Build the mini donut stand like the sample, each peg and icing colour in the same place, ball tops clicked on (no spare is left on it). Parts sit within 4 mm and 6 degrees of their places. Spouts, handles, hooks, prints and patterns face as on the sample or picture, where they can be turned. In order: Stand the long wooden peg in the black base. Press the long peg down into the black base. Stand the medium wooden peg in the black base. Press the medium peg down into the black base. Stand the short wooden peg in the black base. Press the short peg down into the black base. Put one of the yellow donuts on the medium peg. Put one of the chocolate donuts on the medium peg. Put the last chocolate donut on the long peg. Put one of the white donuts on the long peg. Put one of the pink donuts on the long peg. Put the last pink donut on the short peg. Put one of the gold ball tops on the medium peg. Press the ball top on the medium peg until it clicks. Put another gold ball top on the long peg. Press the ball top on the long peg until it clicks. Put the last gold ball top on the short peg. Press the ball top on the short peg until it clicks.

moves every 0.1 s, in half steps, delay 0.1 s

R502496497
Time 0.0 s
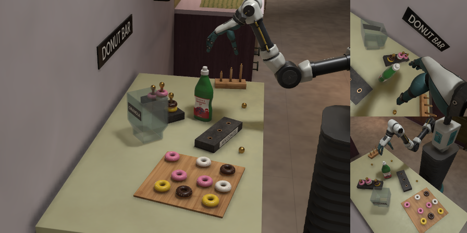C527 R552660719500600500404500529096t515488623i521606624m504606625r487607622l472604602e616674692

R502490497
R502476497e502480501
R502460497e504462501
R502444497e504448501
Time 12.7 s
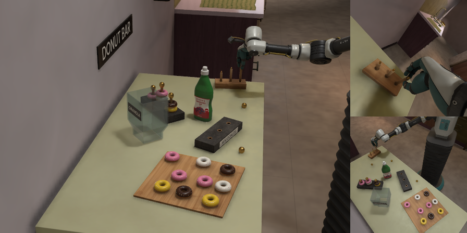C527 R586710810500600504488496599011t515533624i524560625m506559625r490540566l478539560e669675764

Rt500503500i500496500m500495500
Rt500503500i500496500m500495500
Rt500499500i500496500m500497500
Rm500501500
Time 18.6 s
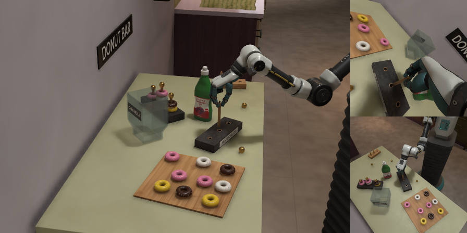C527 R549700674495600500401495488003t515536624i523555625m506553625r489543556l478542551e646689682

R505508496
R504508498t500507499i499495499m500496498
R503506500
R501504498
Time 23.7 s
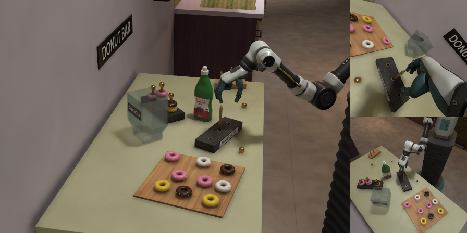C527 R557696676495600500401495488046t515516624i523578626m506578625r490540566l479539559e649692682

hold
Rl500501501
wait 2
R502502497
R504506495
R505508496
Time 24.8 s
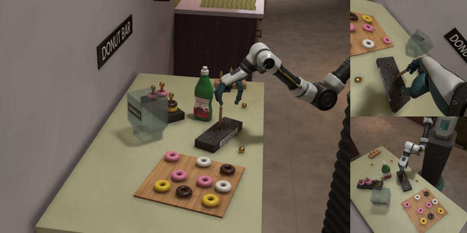C527 R557698675495600499401495488047t515516624i523578625m506578625r490540566l478539560e650693682

R503508502
R503514502
R504518501
R504520501
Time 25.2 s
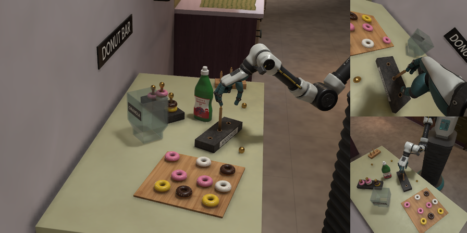C527 R557699676494600499401494488046t515516624i523577625m506578625r490540566l478539560e651694682

R504522501
hold
R504514498i501499500
hold
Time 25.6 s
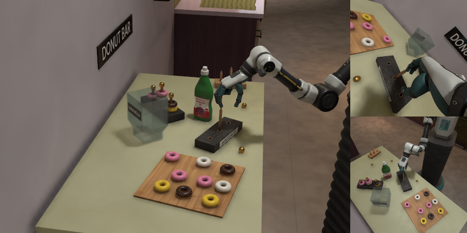C527 R557701676494600499401494488046t515516624i524577625m506578625r490540566l478539560e651695683

R504510498
hold
R503514500
R503520500i499500501
R503524500
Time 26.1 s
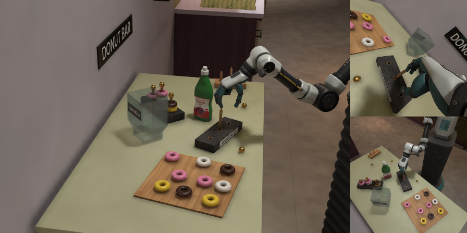C527 R557702676494600499401494488046t515516624i525577625m506578625r490540566l478539560e652695683

R504524498
R504520498
hold
Ri500499500
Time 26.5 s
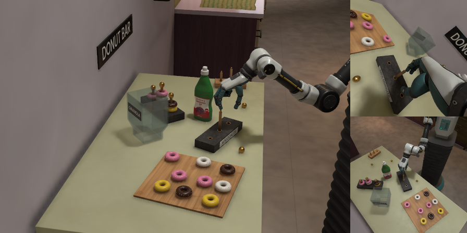C527 R557703676493600499401492488047t515516624i524578626m506578625r490540566l478539560e653696683

hold
R503516500
R504504501
R505488504t500505500i500495500m500495500
R509466522502504494500t501503500i500496500m500497500
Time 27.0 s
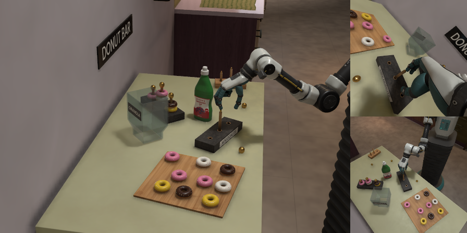C527 R557703676494600499401494488046t515516624i524578626m506577625r490540566l478539560e652696683

R514446545501512498500t501514498i499494499m500494499r500500498l501500499
R523456574500518500500t502526494i499488498m500489497r500500497l501500497
R530482594501522498500t500503500i500495500m500496500r500500501l501500500
R532500605501524498500t499498502i501497501m500497501r500500502l500500501
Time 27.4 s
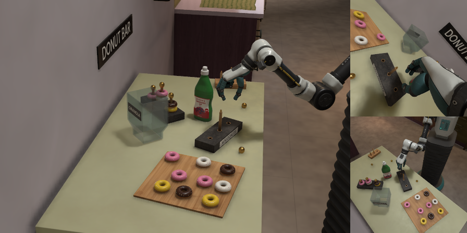C527 R561696688495600500400495498017t516535622i523567624m506568623r490540564l479539558e651696693

R527504605500524500500t499496502i500501501m500500501r500500501
R524504605500524500500t501514496i499493498m500493498r500500498l500500498
R524504605500524500500t500502500i500498500m500499500r501500500l501500500
R523504604500524500500t500495501i501500500m500500501r500500501l500500501
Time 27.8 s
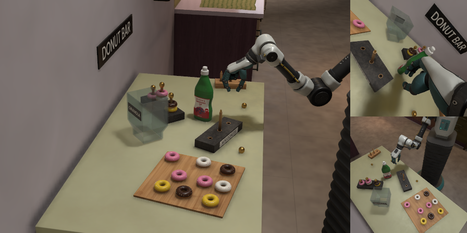C527 R566697711496600500401496516012t516536622i523564624m506564624r490540565l479539558e655699715

R522502605500524500500i501503501
R519502606500524500500
R516504606500524500500
R516504606502526501500
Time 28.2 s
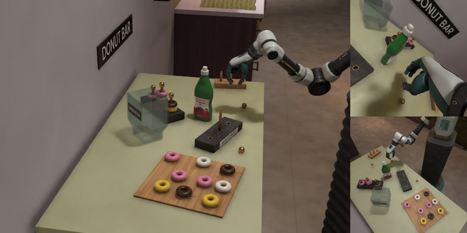C527 R570699734496600501406496533022t515528624i524566625m506566625r490540566l478539560e663694739

R515502608502526501500
R512502606500524500500
R508504608501524498500
R506504606500524500500
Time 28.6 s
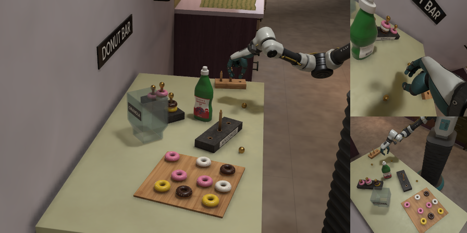C527 R573700757496600502413496549023t515528624i524566625m506566625r490540566l478539560e671682760

R504504605500524500500
R504502605502524501500
R503502607502524501500
R500504607502524501500
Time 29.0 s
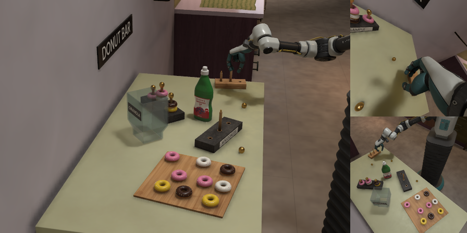C527 R574702780497600503423496564023t515528624i524566625m506566625r490540566l478539560e675669770

R499504606500524500500
R497504602500524500500
R498504593503522500500
R499514562503514500500
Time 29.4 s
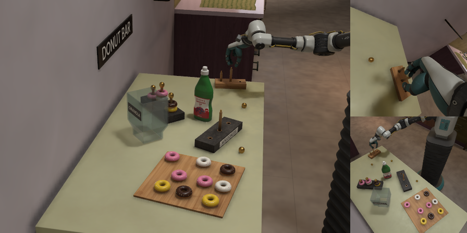C527 R574703803497600502436496576023t515528624i524566625m506566625r490540566l478539560e671669769

R501520533503508500500
R501514508
R501502498
hold
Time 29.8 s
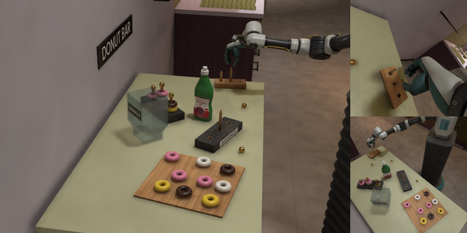C527 R574706810498600504440496580023t515528624i524566625m506566625r490540566l478539560e668671766

hold
hold
hold
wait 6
R502506497499500502500
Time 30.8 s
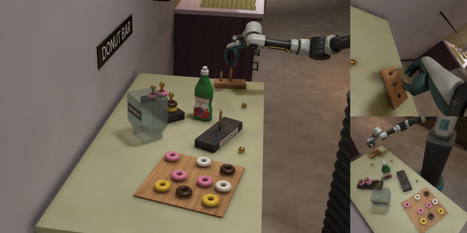C527 R574707810498600504440495580023t515528624i524566625m506566625r490540566l478539560e668671766

R502516497t500505500i500496500m500495500
R504524498
R501528498t500505500i500495500m500495500
R501526498t500504500i500495500m500495500
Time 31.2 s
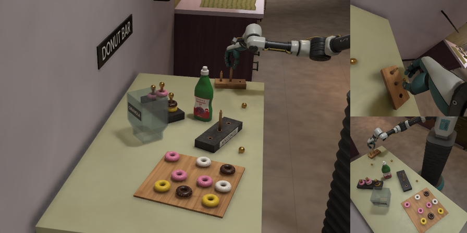C527 R574711810497600503440496580015t515532624i524563625m506562625r490540566l478539560e669673765

R502520497t500504500i500495500m500495500
R504508498t500504500i500495500m500495500
R504500498t500504500i500495500m500495500
Rt500499500i500495500m500497500
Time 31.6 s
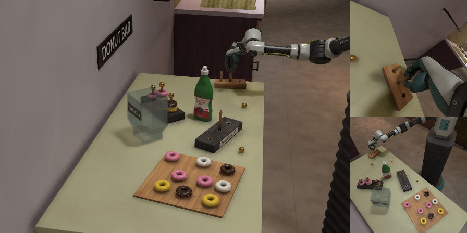C527 R574715810497600503440495580006t515536624i524557626m506556626r490540566l478539560e669675764

Rt500503499i499499499m500499499
Rt500508497i499498498m500498498r500500498l501500498
Rt501511497m500497498r500500497
R501494498t501509497i499497499l501500497
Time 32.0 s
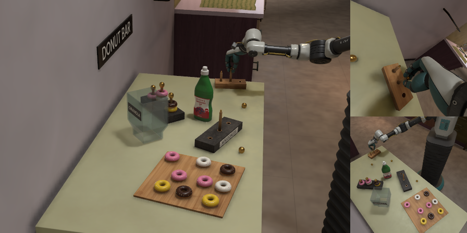C527 R574715810497600503440495580004t515537624i524556625m506555625r490540565l479539559e669675764

R501480498i499496499r500500497
R502460497t500507498r500500497l501500497
R503432492t500506498
R505414484r500500497l500501498
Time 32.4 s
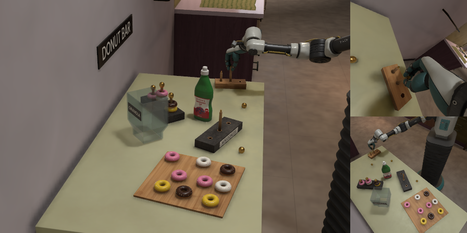C527 R574710810497600504440495580003t515538624i524556625m506555625r490540562l479539555e669671766

R505412456500496500500l500500498
R506426425500492500500
R508452399500490500500t500507498r500501497l500501498
R508474389498490499500
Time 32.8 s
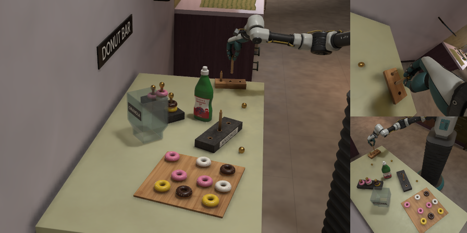C527 R574694799496600504437495577003t515537624i524556625m506555625r490540559l479540553e672665771

R506486385498488499500
R502488382498486499500
R500486383500484500500r500501499l500501499
R497486383500482500500
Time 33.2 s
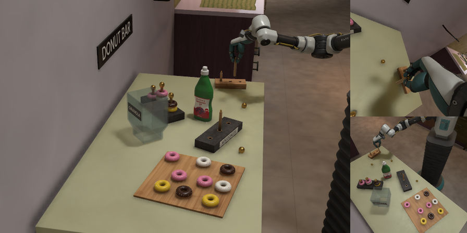C527 R575691775497600503430495571003t515537624i524556625m506555625r490541557l478541552e668675763

R494486384498482499500
R492486387498480499500r499501499
R488486384500478500500
R486486385500476500500
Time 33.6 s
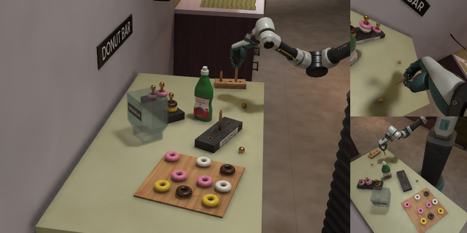C527 R573689751496600502421495561003t515537624i524556625m506555625r490542556l478542551e658689743

R482486387500474500500
R479486390500472500500
R476486388500470500500
R473486388500470500500
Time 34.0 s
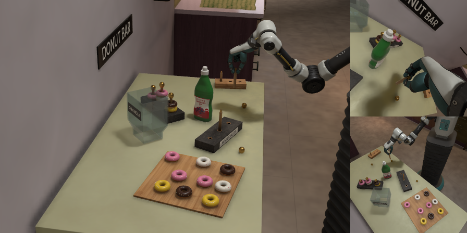C527 R568686727496600502411495544003t515537624i524556625m506555625r489542556l478542551e649694718

R470486389500468500500
R470486393500466500500
R467486393500464500500
R463486395499464502500
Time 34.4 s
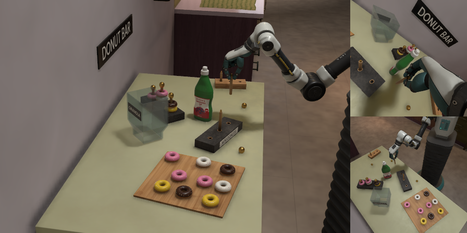C527 R561684704496600501402496521003t515537624i524556625m506555625r489542556l478542551e643690697

R460486399499462502500
R460486403500462500500
R457486406500462500500
R458488409499462502500
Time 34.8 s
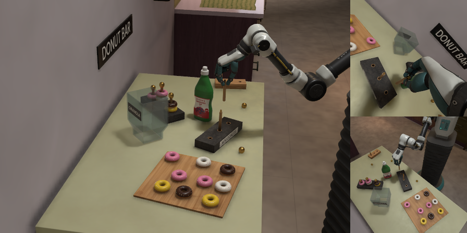C527 R551682683496600500400496494003t515537624i524556625m506555625r489542556l478542551e638682685

R457494411499462502500
R457506416499462502500
R460532423499466502500
R466560432499470502500
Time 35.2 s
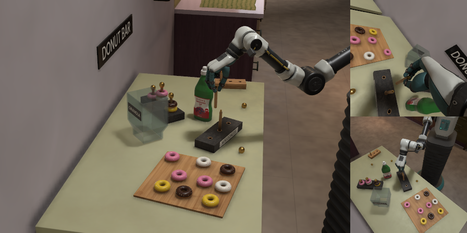C527 R541683665496600499406496467003t515537624i524556625m506555625r489542556l478542551e634673679

R479580455499480502500
R492588477499490502500
R499574492
R501548498
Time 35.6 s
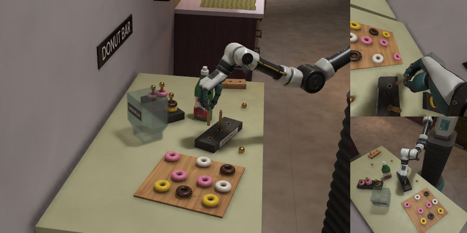C527 R537700657497600498411496455003t515537624i524556625m506555625r489542556l478542551e635675678

R503520500
R503506500
hold
R503496500
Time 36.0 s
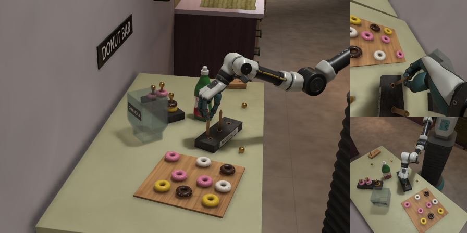C527 R537705657496600498411496455003t515537624i524556625m506555625r489542556l478542551e636676678

hold
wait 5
R504496501
hold
hold
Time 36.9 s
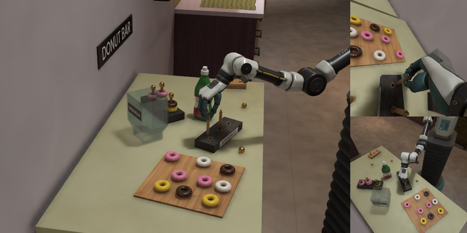C527 R537705657496600498411496455003t515537624i524556625m506555625r489542556l478542551e636676679

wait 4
R511502496502500501500
R518508493
R518510493
R511506496
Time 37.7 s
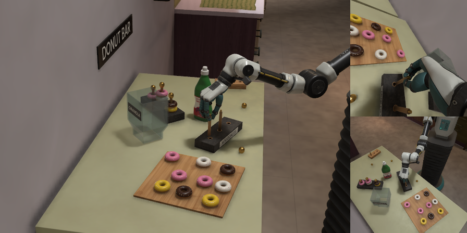C527 R539706656496600498411495455003t515537624i524556625m506555625r489542556l478542551e638679678

R507506498
R504508498
R502506497
R501504498
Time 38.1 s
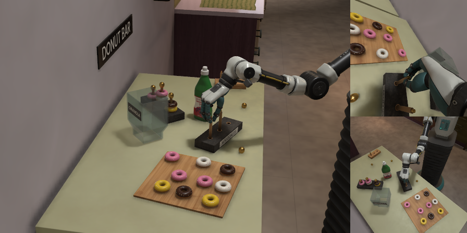C527 R539708656496600498411496455003t515537624i524556625m506555625r489542556l478542551e639680678

R503502500
R503502500
hold
hold
R504498498t501505499i499497499
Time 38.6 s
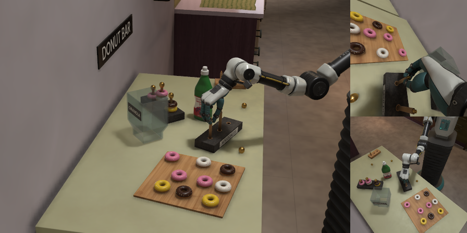C527 R539709656496600498411495455003t515537624i524556625m506555625r489542556l478542551e639680678

R504496498t500502500i500499500m500499500
Rt500499500i500501500m500501500
R501494498t500497500i500503500m500503500
R501484498t500495500i500505500m500505500
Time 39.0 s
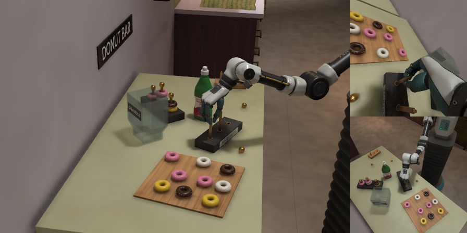C527 R539709656496600498411496455006t515536624i524558625m506556625r489542556l478542551e639680678

R504468501t500482500i500516500m500515500r500500503l501498502
R514458511t500482500i500518500m500520500r500499504l500499503
R527458520r500498507l501498506
R531472525m500508500r500500504
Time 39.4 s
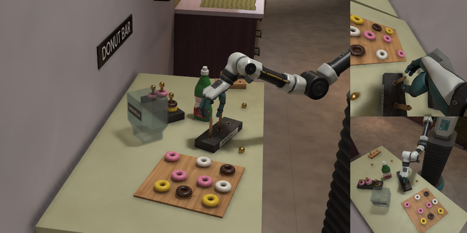C527 R542702659496600498411495455042t515518624i524575625m506576625r490541560l478540554e639681679

R526488522r500500504l500500502
R516498512l500500502
Rr500500502
hold
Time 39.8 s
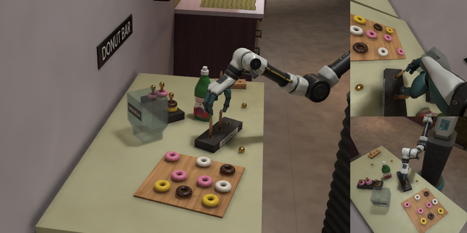C527 R545701662496600498411495455046t515516624i524577625m506577625r490541564l478539558e641684680

R501496498r500499501l501500501
Rr500499501l501500501
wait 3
R502500497
R504504495
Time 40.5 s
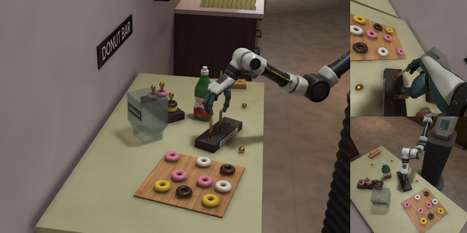C527 R545701662496600498411495455046t515516624i524577625m506577625r490540566l479539559e641684680

R504506495
R502504497
R504504498
R504504498
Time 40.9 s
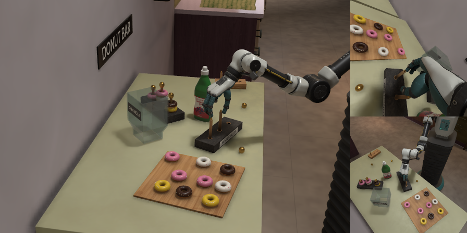C527 R545703661496600498411495455046t515516624i524577625m506577625r490540566l479539559e641684680

R504504501
R505506504
R504512505
R503518502
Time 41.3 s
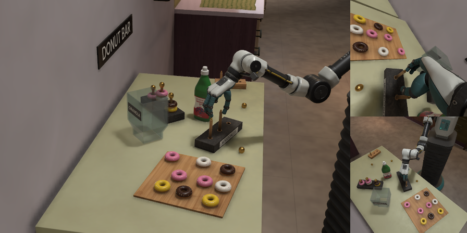C527 R545703662495600498411494455046t515516624i524578625m506577625r490540566l479539559e642685681

R503520500
R506522499i499499500
R506524499
R506524499
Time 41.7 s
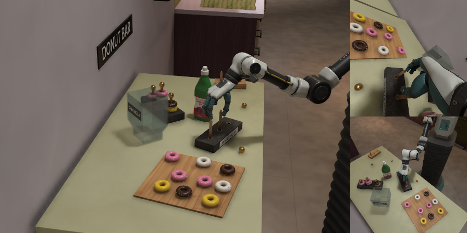C527 R545707662495600498411494455046t515516624i524577625m506577625r490540566l479539559e643686681

R504522501
R504520501
R506518499
Ri500500501
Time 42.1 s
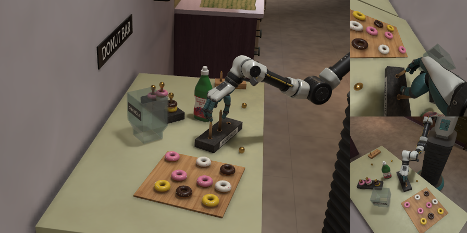C527 R545708662494600497411493455046t515516624i523577625m506577625r490540566l479539559e643687682

hold
Ri501499501
R506516499
R506502499
R506484502t500506500i500493500m500494500
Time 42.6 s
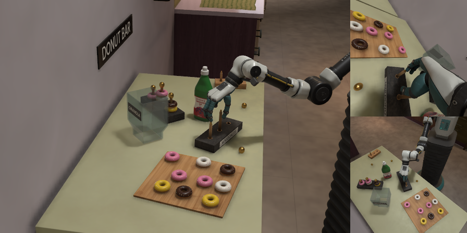C527 R545708662494600497411493455046t515516624i524578626m506577625r490540566l479539559e643687682

R512452511502504497500t500503500i500498500m500498500
R518422526501510498500t501515498i499493499m500493499r500500499l500500499
R538430553501518498500t502527493i499487497m499488496r500500497l500500497
R552458578500526500500t500503500i500494500m500495500r500500501l500500501
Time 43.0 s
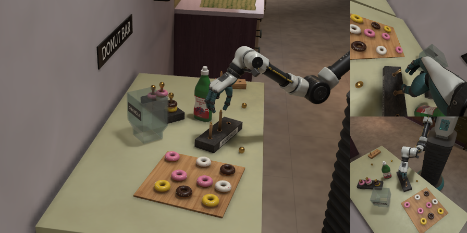C527 R549697668496600498408495461023t516531622i523569625m506569624r490540564l479539558e643687683

R558486593500530500500t499496502i500497501m500497501
R557500594501532498500t499497502i500500501m500500501r500500501l500500501
R554508595501532498500t501516496i499492498m500492498r500500497l500500498
R554508599501532498500t500503499i500497499m500498499r500500499l501500500
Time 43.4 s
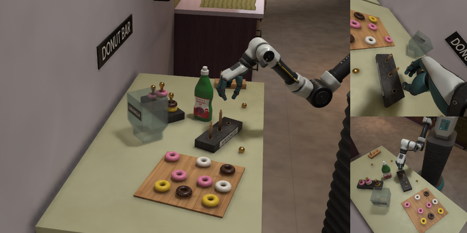C527 R561696688495600499402495483014t516534623i523564625m506565624r490540565l478539559e650696695

R549508598500530500500t499493501i501502500m500502501r500500501
R545508600500530500500t499488503i501505501m500504502
R538508603500528500500l500500501
R534508605501528498500
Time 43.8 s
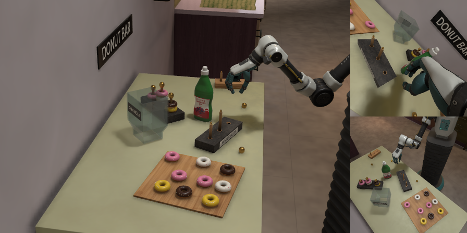C527 R570699710495600500400495505022t515528624i524566625m506566625r490540566l479539559e659701715

R529508606501526498500
R523508607500526500500
R518508607500524500500
R513506607500522500500
